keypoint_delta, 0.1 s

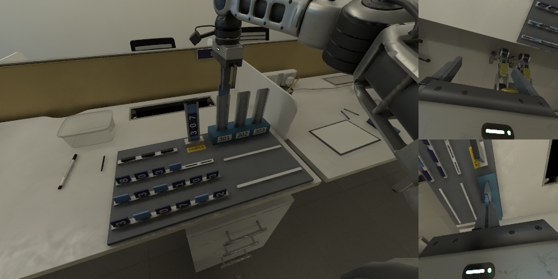R 48 230 508, 0 100 0, -30 0 95, 3. L -379 157 46, 0 100 0, 95 0 31, 110. Base. Head -18 42. Camera 460, 0 67 74, 100 0 0

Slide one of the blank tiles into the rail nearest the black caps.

R500505500499500504501500496 L500500500 B500500500
